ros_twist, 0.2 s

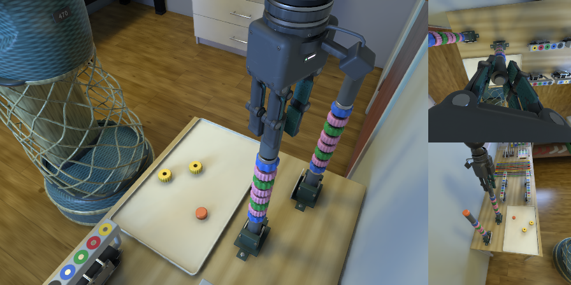R 924 -225 375, 0 0 -100, -40 -92 0, 26. Camera 995 -513 663, -33 57 -75, 87 49 -2

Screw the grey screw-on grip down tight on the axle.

twist: {linear: {x: 0.000, y: 0.000, z: 0.000}, angular: {x: 0.02, y: 0.00, z: -1.99}}
gripper: {position: 0.016}
